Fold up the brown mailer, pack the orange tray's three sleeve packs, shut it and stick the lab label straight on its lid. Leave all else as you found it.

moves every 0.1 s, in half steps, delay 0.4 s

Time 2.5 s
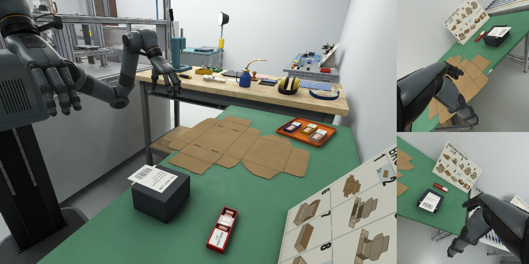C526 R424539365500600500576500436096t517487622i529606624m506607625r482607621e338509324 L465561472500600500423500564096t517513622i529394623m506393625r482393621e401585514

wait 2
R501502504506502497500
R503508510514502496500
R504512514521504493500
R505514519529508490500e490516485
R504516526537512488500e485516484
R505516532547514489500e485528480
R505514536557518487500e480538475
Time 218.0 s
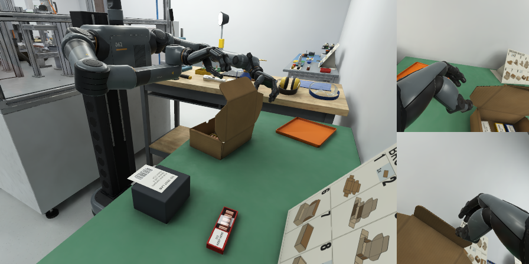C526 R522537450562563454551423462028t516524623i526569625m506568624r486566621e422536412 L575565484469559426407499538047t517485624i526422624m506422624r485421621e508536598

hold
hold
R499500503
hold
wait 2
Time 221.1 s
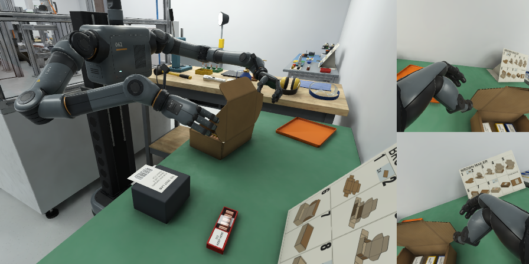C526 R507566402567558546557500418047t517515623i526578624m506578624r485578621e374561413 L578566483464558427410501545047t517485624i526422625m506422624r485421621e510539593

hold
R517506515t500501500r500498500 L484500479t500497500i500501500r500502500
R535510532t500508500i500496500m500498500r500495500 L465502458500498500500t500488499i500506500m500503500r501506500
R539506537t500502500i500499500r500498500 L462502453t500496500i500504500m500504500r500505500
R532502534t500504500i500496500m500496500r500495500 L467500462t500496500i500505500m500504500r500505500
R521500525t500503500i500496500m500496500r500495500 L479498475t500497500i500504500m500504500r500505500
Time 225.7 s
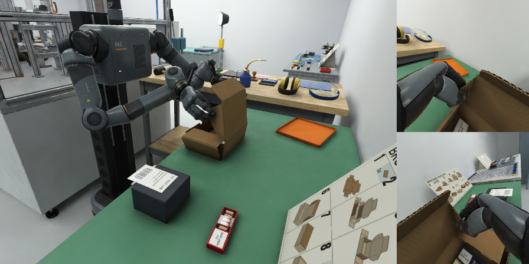C526 R512571433580556479477497403002t521543622i525564627m506557624r487555619e403585445 L548569474529556423406504467000t519461622i524445626m506447624r487445619e495570587

R491496475504468502500t500499500i500501500m500501500 L497498502501512504500t501500500i500499500m500499500r500499500
R487494470503466501500i500503500r500501500 L504498509501512504500t500501500i500498500m500498500r500497500
R487492466500468500500 L511496517501512502500t500499499m500499500r500498500
R487492463500470500500t500499500i500502500m500502500r500502500 L514496522500512500500t500500499i500499500r500498500
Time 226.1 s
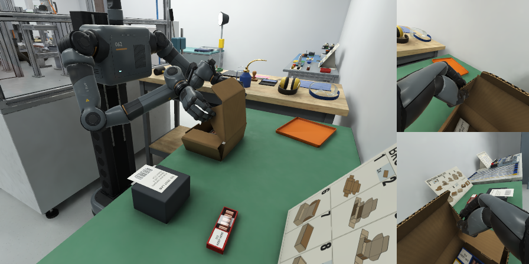C526 R512571431580557482480498402001t521543622i525563627m506557623r487555619e402585443 L547569474527557423405503469000t519461622i524446625m506447624r487447620e495569588

R486492464500472500500t500498500i500502500m500502500r500503500e447478460 L516496528500510500500t500501500i500498500m500498500r500498500e499476539
R478490467498474501500t499490501i501507499m500509500r499509501 L514496536500508500500t500508501i501490500m500490501r499494500e496472545
R470490472498478501500t498490501i500503499m500507501r500505501 L508494545500508500500t499509501i501491500m500492501r499493501
R460490476500484500500t497490502i500501499m500507501r499508501 L503492551500510500500t499509501i501492499m500493500r499491501
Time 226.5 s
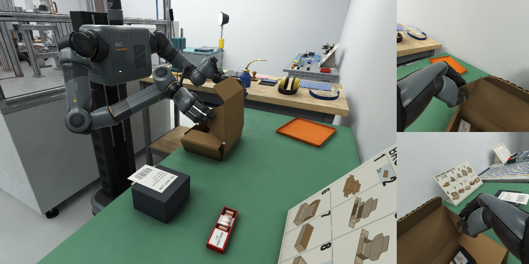C526 R509570425581558501501499400004t521541622i525565627m506559624r487556619e391584437 L548568477520558421403501476002t519463622i524444625m506445624r487445620e495567593

R450490478499488498500t498489501i500503499m500508501r499511501 L501492557500510500500t499510501i501492500m500491500r499489501
R450492483499490498500t498490500i500505499m500508500r499511501 L499492556500508500500t499509501i501492500m500490500r499489501
R457492485500492500500t499492500m500504500r499506501 L497492550500508500500t499505500
R475494490i500502500 L498496530500506500500r500497500
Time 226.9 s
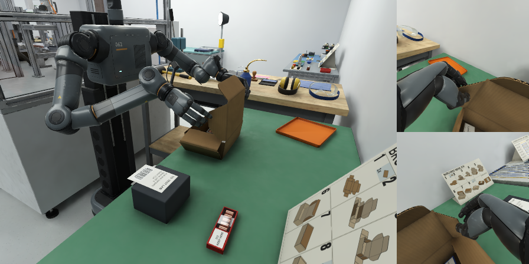C526 R505568418579559516520499402018t520534622i526570626m506566624r486563620e380579429 L550567484514558420401501483016t518470623i525437625m506438624r486440620e494561602

R491498497500498500500 L500500512
hold
hold
R497502499494484502500t500499500 L489500502507518503500
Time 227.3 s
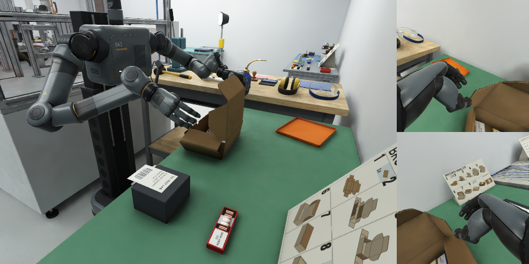C526 R495566414578558523529499404035t517522623i526573625m506574625r485574621e367575427 L550565496509558419401501490036t517480624i526428625m506428624r485427621e488553615

R494504502487464502500t500497500i500502500m500502500r500502500e462452468 L478500507512536504500e515408531
R489506502479450502500t500495500i500504500m500505500r500504500 L469500508518550505500
R488506503477444501500t500498500i500502500m500502500r500502500e471452474 L466502506520556506500e525338510
R488504500479448502500t500495500i501505500m500505500r499506500e466392445 L472500509519552507500e522354493
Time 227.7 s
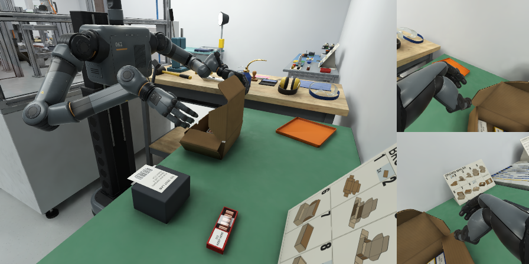C526 R493566414578558523529499404037t517520624i526574625m506574625r485574621e366575427 L550565498508558419400501491036t517479623i526427625m506427624r485427621e487552617

R491504501482454502500m500504500e473354429 L483498514518544505500
R493504500484458501500t500498500i500502500m500502500r500502500e491364446 L481496510516540502500
R495504503486464500500t500495500i500504500m500504500r500504500 L476498504514536503500
R494502499487470502500t500496500e516384470 L477500498513532501500
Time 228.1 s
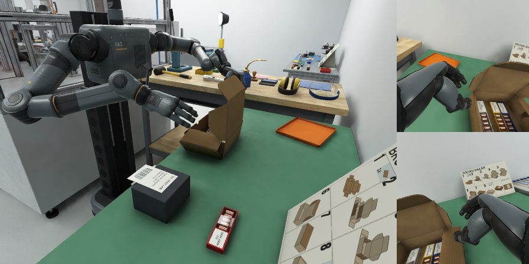C526 R491567415566564540560488421044t517517624i526576625m506577625r485577621e358564421 L542566498479568429403496526036t517480623i526427625m506427624r485427621e492526621

R494502494489474502500 L480502494512530500500
R495502492487474502500e515460490 L480502494513530498500t500502500i500498499m500498500r500498500
R494504499482464502500t500497500i500504500m500504500r500503500e517532496 L472504487517536496500t500506500i501494499m500494500r499494500
R491504504479452502500t501500500i500501500m500501500r500500499 L463504476522544493500t500501500i500498500m500498500r500498500
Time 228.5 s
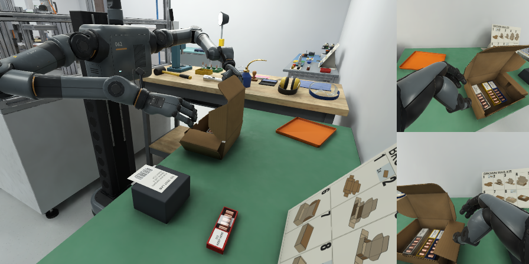C526 R489568416551570551582479447051t517513624i527580625m506581625r484581621e355536409 L537566501458574447416489553036t517480623i526427625m506427624r485427621e495514618

R492504505479446497500t500495500i500505500m500505500r500504500 L455508468527548487500t500505500i500496500m500496500r500495500
R495506503476442492500 L451512458530550480500i500497500m500496500r500496500
R498512504474442486500r500504500 L449514452529552479500t500507500i501494500m500494500r499494500
R501514504475444480500 L450514449527552475500m500495500r500495500
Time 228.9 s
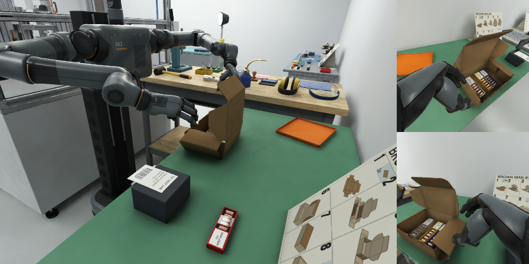C526 R488569416537576554592476469058t517510624i527584625m506584625r484584621e359528406 L531567500448579467431484570041t517482623i526425624m506424624r485425621e499519614

R501516504476446475500 L454514449520550472500t500504500i500496500
R501518502477446472500 L460514447510548472500t500508500i501492500m500492500r499492500
R502518503476446470500 L468516444498548472500t500513500i501488500m500488500r499488500
R505518504476448470500 L478518441485548474500t500514500i501486500m500486500r499487500
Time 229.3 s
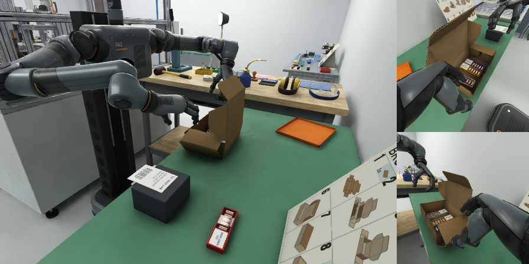C526 R486571417519583552594469515067t517505624i527588625m506589625r484588621e368541406 L521570492454588505458473587051t517487623i527420624m506419625r484419621e509527599

R505518504480452473500 L486518439475548473500t500510500r499491500
R502516503483458478500e542502501 L491518439470550472500
R501510502488474486500 L493520438466550474500
R500502500496490493500 L495520438466548474500
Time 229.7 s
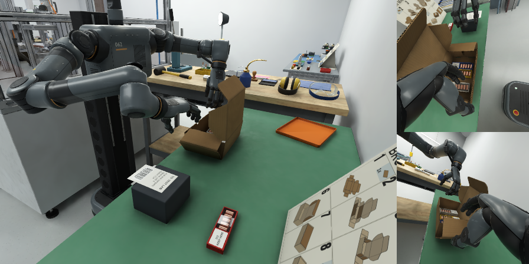C526 R486575417517588544570457557068t517505624i527589625m506589625r484589621e379550407 L513573481480594526487471595069t517496623i528410625m506410625r484410621e515530581

L495518446469542478500e497520488
L496516454472536480500
L504530466481524486500
L514550481492510496500
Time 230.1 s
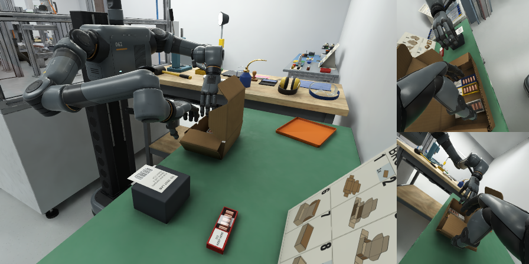C526 R487578418520590539542456580068t517505624i527589625m506589625r484589621e388551407 L512578466507599508521490597089t517506623i528401624m506401625r483401621e515536574

L514546493
L508522497
hold
hold
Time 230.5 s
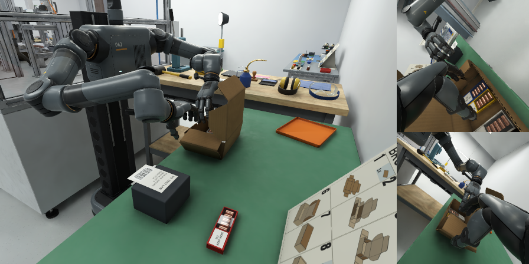C526 R487578418520590539541456580068t517505624i527589625m506589625r484589621e388551407 L512582455522597486545503589089t517506623i528401624m506401625r483401621e515540571

hold
hold
L511532495
L519562490
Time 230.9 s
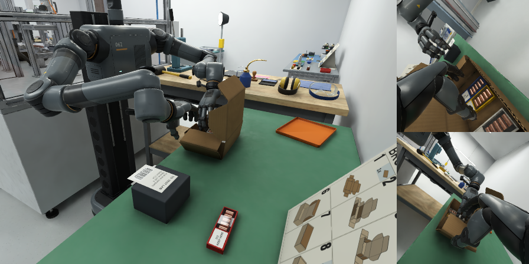C526 R487578418520590539541456580068t517505624i527589625m506589625r484589621e388551407 L514589454521597485546503589089t517506623i528401624m506401625r483401621e514543570

L517564489
L512550490
L502534489499500498500
L494522487
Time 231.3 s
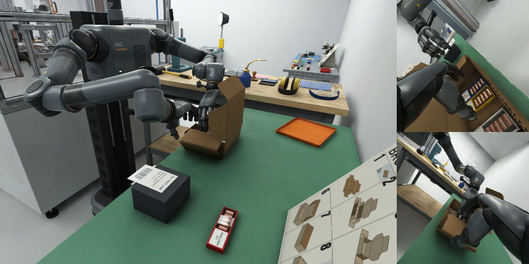C526 R487578418520590539541456580068t517505624i527589625m506589625r484589621e388551407 L515591454521597485546503589089t517506623i528401624m506401625r483401621e514544570

L495518492
L498518497t500496500i500504500m500503500r500502500
L501512502t500496501i500503501m500501500r500503500
L503506508t500491501i500505501m500503500
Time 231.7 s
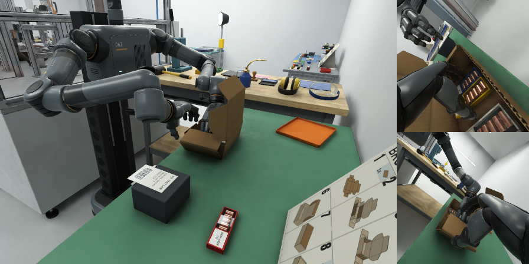C526 R487578418520590539541456580068t517505624i527589625m506589625r484589621e388551407 L518603451521597485546503589089t517506623i528401624m506401625r483401621e512549566

L508500516t500498500i500502500m500501500
L510498522t500494500i500504500m500502500r501506500
L507486514t500503499i500499499m500501500r500501500
L501468504t501504500i500499500
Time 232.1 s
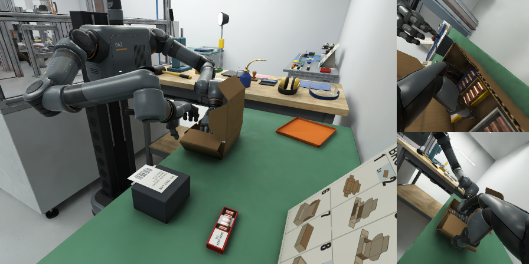C526 R487578418520590539541456580068t517505624i527589625m506589625r484589621e388551407 L517606450522596485546503589084t517503624i528404625m506402625r483402621e511551565

L493444507i500499500
L487428516t500497500i500504500m500503500r500503500
L488430525t500498500i500501500m500501500
L493444533t500494500i500503500m500501500r500505500e508466533
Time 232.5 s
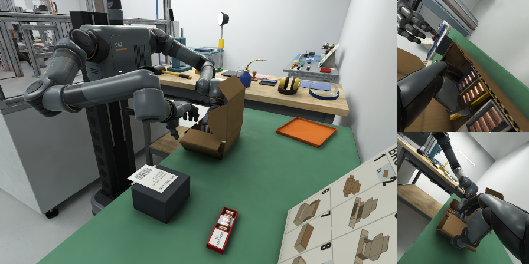C526 R487578418520590539541456580068t517505624i527589625m506589625r484589621e388551407 L519605453522596485546503589079t516500624i528405625m506404625r483407621e511550568

L505456552502500503500t500498500i500504500m500504500
L517464570507500507500t500493500i499508500m500510500r501506500
L529478584508500509500t500489500i499512500m500512500r501511500
L534488588509500511500t500489500i499512500m500512500r501511500
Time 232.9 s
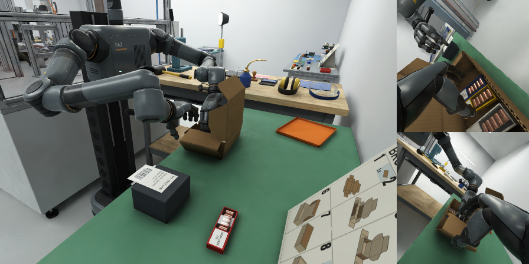C526 R487578418520590539541456580068t517505624i527589625m506589625r484589621e388551407 L516592456522596485546503589078t517500624i528407625m506406625r483407621e513544573

L534496581509500511500t500490500i499512500m500512500r501512500
L531502566508498509500t500491500i500505500m500507500r500505500
L520504537t500492500i500505500m500505500r500505500
L508502512t500500499i500502500m500501500r500503500
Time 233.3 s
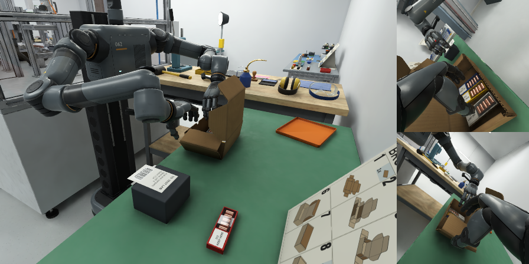C526 R487578418520590539541456580068t517505624i527589625m506589625r484589621e388551407 L520584471519598488546502589062t517493624i527415625m506415625r484415621e513537585

Lt500497499i499506499m500504499
Lt500501500i500501500m500501500
L503504501501500502500t500493500i500503500m500501500
L511528498t499500500i500499500
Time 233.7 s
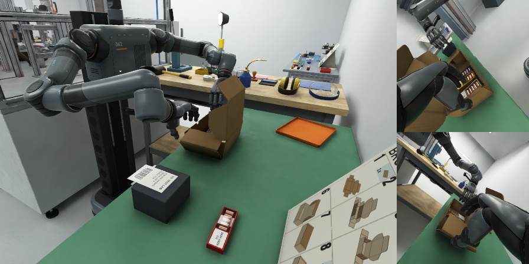C526 R487578418520590539541456580068t517505624i527589625m506589625r484589621e388551407 L525583485513599493545501589040t517481624i526425625m506425625r485425621e511532595

R501500504t500503500i500498500m500497500r500497500 L519554492502500503500t500491498i500505499m500503499r500501500
R508500519500502500500t500505500i500496500m500495500r500495500 L524564486503500505500t500499500i500500501m500502500
R515500538502504499500t500507500i499494500m500493500r501493500 L529560483504500507500t501495500i500502500m500501500r500503500
R520498556502508499500t500505500i499490500 L531550485504500507500t500502501i500499500m500501501
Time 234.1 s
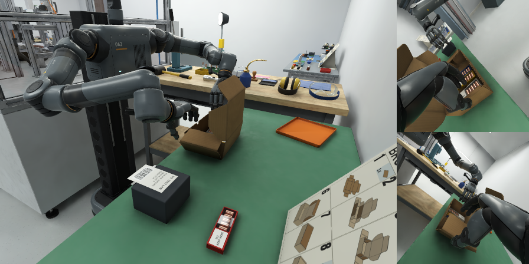C526 R487578418520590539541456580068t517505624i527589625m506589625r484589621e388551407 L526584485513599493545500589035t517480623i526429625m506428624r485428621e511533594

R522498567502510499500t500506500i499489500m500493500r501493500 L531536485503500508500t500495499i500505499m500502500r501506500
R523498571503508498500t500510500i499488500m500489500r501490500 L527520487502500506500t501484496i499510498m500505499r501506500
R526498572505508497500t500511500i499489500m500488500r501488500 L521510491502500503500t500497500i500503500m500504500e506500477
R525498570503510498500t500510500i499488500m500488500r501488500 L513504494t500501502i500502501m500504501r501506500
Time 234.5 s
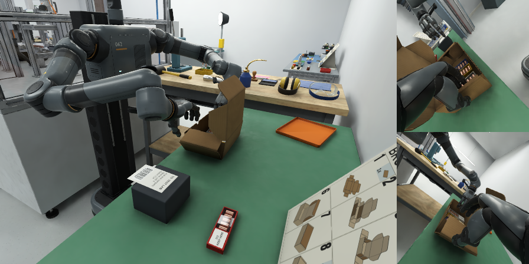C526 R488578422521590539542455579059t517509624i527585625m506584625r484584621e387552408 L531597483508600496545500589028t517475623i526430625m506429624r485429621e511539588

R525498570503510498500t500503500i499493500m500495500r500495500e501508504 Lt499509502i500501501m500504500r501506500
R528500575503510498500t500503500i499493500m500494500r500495500e508508504 Li500503501m500505500r501506500
R530506578503510498500t500504500i499493500m500494500r500495500e514514510 Li500505500m500505500
R536510584504512495500t500505500i499493500e520518513 Li500505500m500505500r500501499
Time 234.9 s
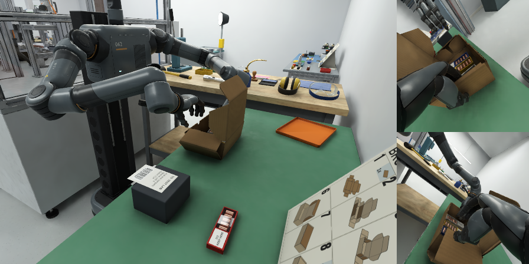C526 R494578437525589539547454575036t517519624i526571625m506573625r485573621e387556410 L537602480503600498545500589013t518465621i525438623m506433624r486436621e513542581

R541514588504512495500t500505500i499493499m500494500r500495500 Li499506500m500505500r500500499
R544520593505514497500t500505500i499493499m500494500r500495500 Li500504500m500505500
R547522596505514497500t500505500m500494500r500495500 Lt501493499i500503498m500501499r500501500
R540518586504512495500t500506500m500494500r500495500 Lt502482496i499508496m500503498r500502499
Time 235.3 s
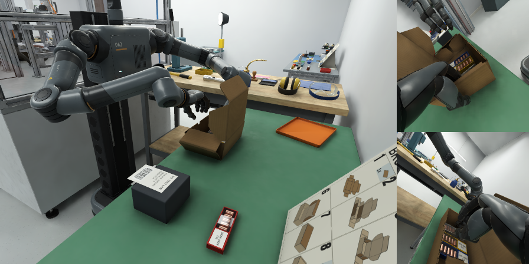C526 R500579454528588539552452571021t517525624i525561625m506564625r486565621e389558411 L537602479503600498545500589018t517474623i525439625m506439625r486441622e513542580

R532514567502510496500t500506500m500495500r500495500 Lt503471490i499514493m500506496r500504499
R518508538t500506500r500495500 L500498500t504469486i499518492m500509496r500505498
Rt500506500r500496500 Lt504472487m500509496
R499502498t500506499r500497500 Lt504471487i498520491m500511496
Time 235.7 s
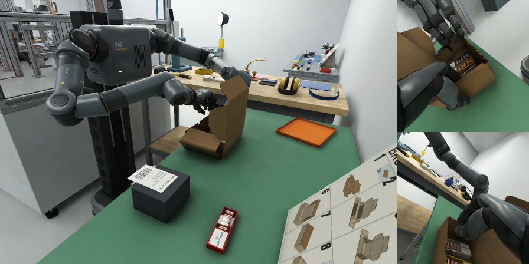C526 R511583474534586539558449563007t517531624i524552625m506557625r486559621e397563415 L537602479504600498545500589013t517473623i524444625m506443625r486441621e513542580

R499502498i500498499m500498499 Lt504471486
Rt502515494i499491496m500495497 Lt504470486m500510495
Rt504526488i499484493m500492496
Rt505533482i498480490m500490495
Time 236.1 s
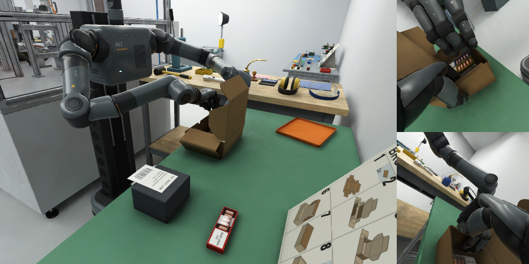C526 R515585484537585538560447561000t517538624i524551624m506552625r487553621e401566419 L537602480503600498545500589004t517465622i524446624m506444624r487443620e513542580

R501500497m500491495
hold
hold
hold
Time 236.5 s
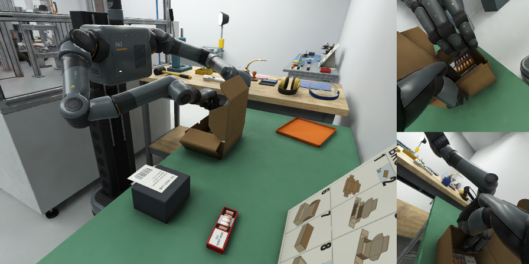C526 R515585483537585538560447561000t516543622i524551624m506549624r487551621e401567419 L537602480503600498545500589004t517466622i524446624m506445624r487443620e513542580

R516516502500506500500
R530530502500512500500
R523530502
R507524500 L500500500
R499522498 L500502500
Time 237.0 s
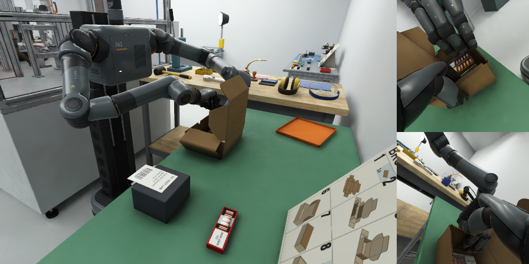C526 R515585483537585538560447561000t515545622i524551624m506550624r487551621e401566419 L537602480503600498545500589004t517466622i524446624m506445624r487444620e513542580

R498522497 L498504501
R499520498 L498508501
R499518498 L500512500
R499514498500502500500 L500516500
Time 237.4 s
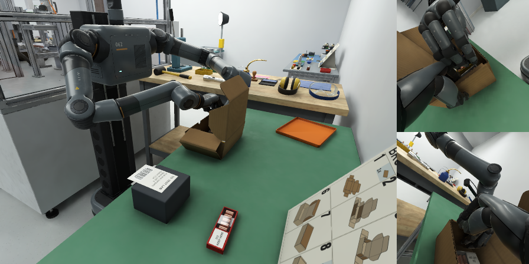C526 R520591483539585536563447557000t515545622i524551624m506550624r487551621e403569422 L537602480503600498545500589003t517466622i524446624m506445624r487444620e513542580

R502510499 L500518500t504477491i499515493m500507497r500502499
Lt501492498i500505498m500502499r500501500
Lt500501500i500499500m500499500r500499500
R503502498 Lt500501500i500498500m500498500r500498500
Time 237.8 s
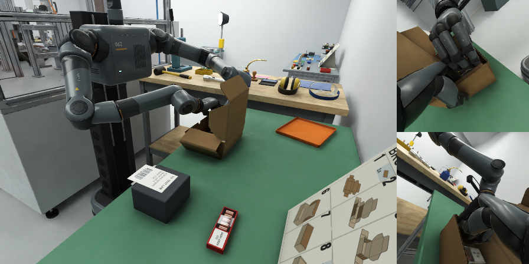C526 R519595483539585536562447557000t515545622i524551624m506550624r487551621e402570423 L537602480504600498545500589003t516466622i524447624m506445624r487444620e513542580

Lt500501499i500498500m500498500r500497500
Lt500501500i500498500m500498500r500497500
L498502501t500501501i500498501m500501501r500501501
Lt500502502m500503501r500503501
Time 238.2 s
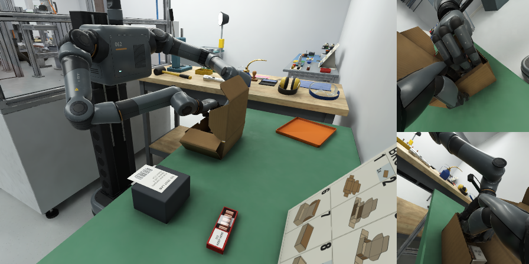C526 R519597483539585535563447557000t515545622i524551624m506550624r487551621e402571423 L537603479504600498545500589006t516468623i524446624m506445624r487444620e513542580

Li500499500m500504500
L500504500t501493499i500504499m500501499r501506500
Lt503479493i499511496m500504497
Lt504467485i499518492m500508495r500505498
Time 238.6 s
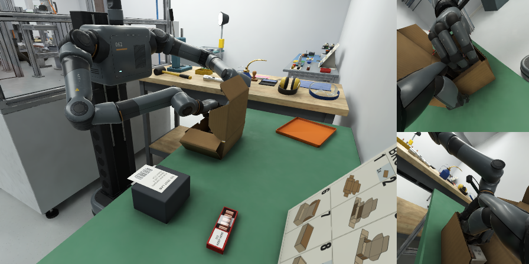C526 R519597483539585535563447557000t515545622i524551624m506550624r487551621e402571423 L537605479503600498545500589010t516469623i524443624m506442624r486441620e513543580

Lt505466484i499516492m500509496r501507497
L499502498t505467484i499518491m500510495
hold
R499498498 Li499517492
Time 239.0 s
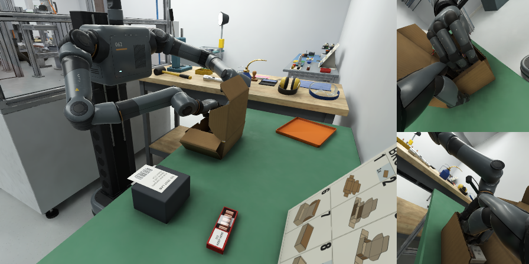C526 R519597483539585535563447557000t515545622i524551624m506550624r487551621e402571423 L537605479503600498545500589006t517468623i524446624m506445624r487445622e513543580

R498494497
R498488494500496500500
R498474494500484500500
R501460497500474500500 L500502500
R507468507500480500500
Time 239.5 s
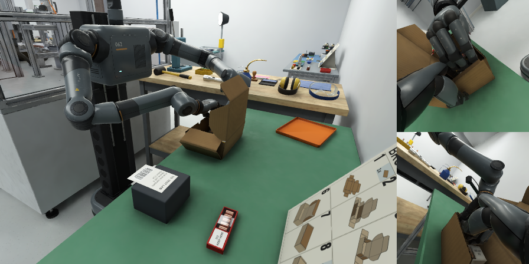C526 R519597483539585535563447557000t515545622i524551624m506550624r487551621e402570423 L537605480503600498546500589003t516466623i524447623m506446623r487445621e513543580

R511484517
R507502514
R503508505
R501508502 Lm500509496r501508496
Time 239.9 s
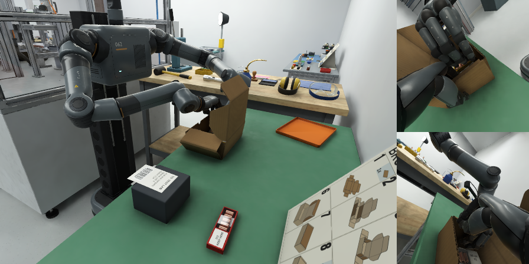C526 R519591482536585539556447563000t515545622i524551624m506550624r487551621e405566420 L537605480504600498546500589003t516466623i524447624m506446623r487445621e513543580

hold
hold
hold
R503508498
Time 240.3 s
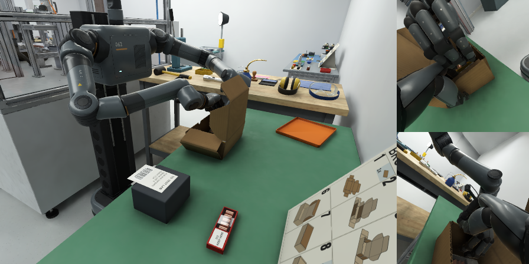C526 R520590484534585540554447565000t515545622i524551624m506550624r487551621e408565421 L537605480504600498546500589003t516466623i524447624m506446623r487445621e513543580

R503516498500498500500
R502518499
R502522499t506526486i498481491r500496500
R502528499t505522489i499484493m500492496
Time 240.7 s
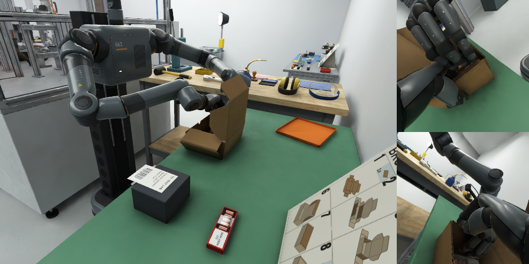C526 R521591485534585541554447565000t515545622i524551624m506550624r487551621e408566421 L537605480503600498546500589003t516466623i524447624m506446624r487445621e513543580

R502534499t504518492i499486494m500493497
R503536501t503513495i499489496m500495498
R503538501t502508497i499491496m500496498
R503538501t502503499i499494498m500498499
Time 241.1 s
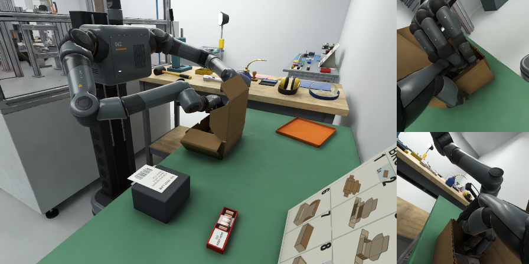C526 R521592484535584542553446565000t516544622i524551625m506550624r487550621e409566422 L537605480504600498546500589003t516466623i524447624m506446624r487445621e513543579

Rt501502499i500494498
hold
hold
R501522502
